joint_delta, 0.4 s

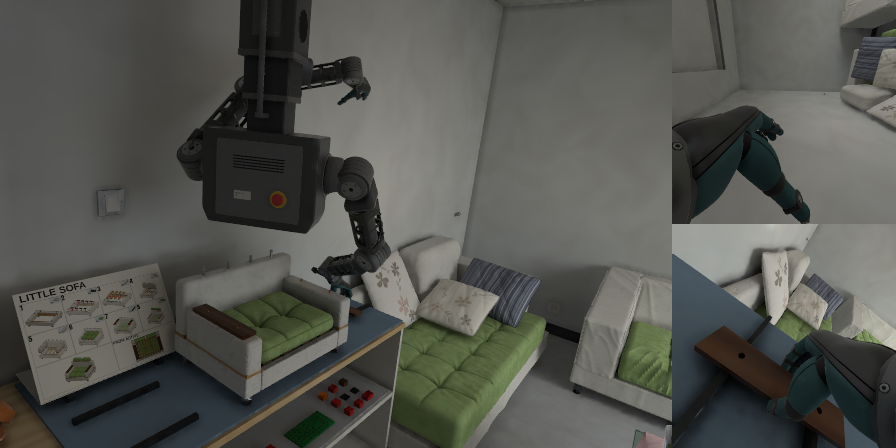R joints 28 16 -61 60 -5 -58 87, 551 -156 43, -1 1 -100, 89 -46 -1, 44, tips 17 19 124, 20 78 125, 4 78 125, -13 77 121. L joints 133 -8 -84 68 57 -89 20, 529 -138 911, 67 51 -54, -71 65 -27, 96, tips 15 12 123, 21 -106 124, 4 -106 125, -13 -107 122. Torso joints 585. Base. Camera -1220 -429 864, 95 17 -25, 20 -98 9

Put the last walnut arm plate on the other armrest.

R492530511586512445483486t498518496i500488498m500495499r500498500 B500500500
